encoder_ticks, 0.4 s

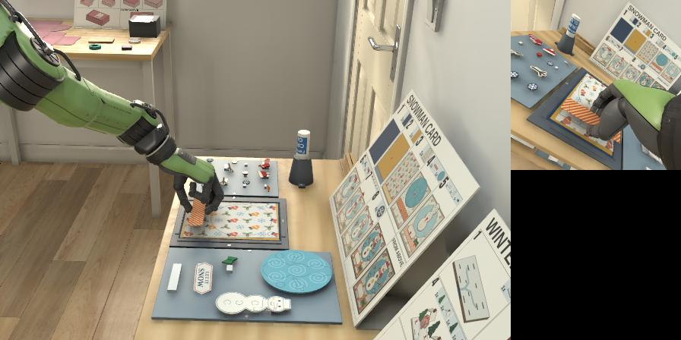R joints -25 45 82 -52 95, 274 -568 33, 2 -5 -100, 28 -96 6, 24, tips 15 26 124, 23 65 125, 6 65 125, -10 43 55. Torso joints 854. Base. Camera -704 -960 645, 86 24 -45, 28 -96 2
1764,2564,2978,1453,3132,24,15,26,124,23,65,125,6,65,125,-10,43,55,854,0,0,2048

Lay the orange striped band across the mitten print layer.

1793,2542,2932,1474,3101,9,16,37,121,23,60,124,6,60,123,-10,42,56,854,0,0,2048
